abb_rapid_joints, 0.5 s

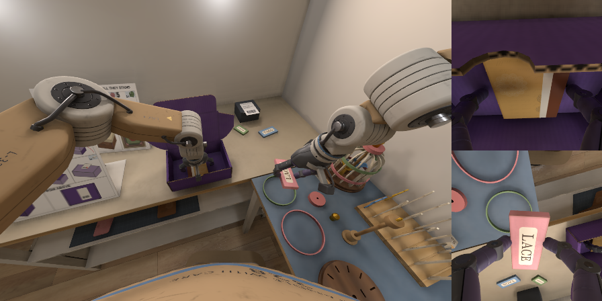R joints 119 35 -109 133 -66 2 99, 342 -190 976, 21 14 -97, 0 99 14, 40, tips 0 -28 146, 0 29 147. L joints 94 -1 -123 78 -60 -11 97, 480 122 819, 33 10 -94, -28 96 0, 103, tips 0 60 146, 0 -59 147. Torso joints 499. Base. Head 0 49. Camera 100 -1 1365, 66 0 -75, 0 -100 0
T_ROB_R: MoveAbsJ [119.2,34.6,-109.0,133.4,-66.2,1.8,98.8], vmax, fine, tool0;
T_ROB_R: g_MoveTo 39.8;
T_ROB_R: Set_thumb [0.0,-27.7,146.3];
T_ROB_R: Set_index [0.0,28.7,146.5];
T_ROB_L: MoveAbsJ [94.1,-0.7,-123.3,78.0,-60.2,-10.6,96.6], vmax, fine, tool0;
T_ROB_L: g_MoveTo 102.8;
T_ROB_L: Set_thumb [0.0,60.2,146.3];
T_ROB_L: Set_index [0.0,-59.2,146.6];
Set_torso [498.9];
Set_base [0.0,0.0,0.0];
Set_head [0.0,48.7];

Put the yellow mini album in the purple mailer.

T_ROB_R: g_MoveTo 24.6;
T_ROB_R: Set_thumb [0.0,-20.2,144.9];
T_ROB_R: Set_index [0.0,18.1,144.1];
T_ROB_L: MoveAbsJ [102.1,1.3,-120.1,84.6,-64.8,-6.3,99.7], vmax, fine, tool0;
T_ROB_L: g_MoveTo 102.9;
T_ROB_L: Set_index [0.0,-59.3,146.4];
Set_base [0.2,-0.2,0.0];
